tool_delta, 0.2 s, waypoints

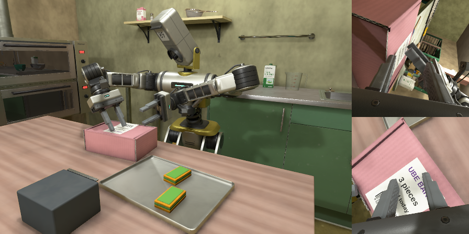R -203 252 787, 45 85 -27, -71 15 -69, 37. L -115 234 853, -69 24 -68, -10 -97 -24, 45. Base. Camera 1201, 0 27 96, 100 -1 0

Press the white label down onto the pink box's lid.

R499501501500500500501 L541512492500500500511 B500500500
